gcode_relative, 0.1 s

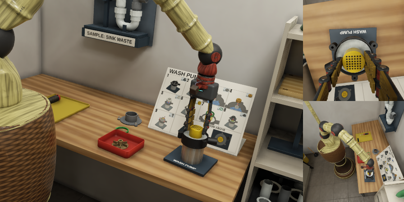R 489 -519 153, 0 0 -100, 17 98 0, 49. Base. Camera -635 -738 666, 88 32 -36, 38 -92 11

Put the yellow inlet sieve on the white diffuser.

G91 G1 X0.0 Y0.0 Z0.0 A0.0 B0.0 C0.0 S59.7
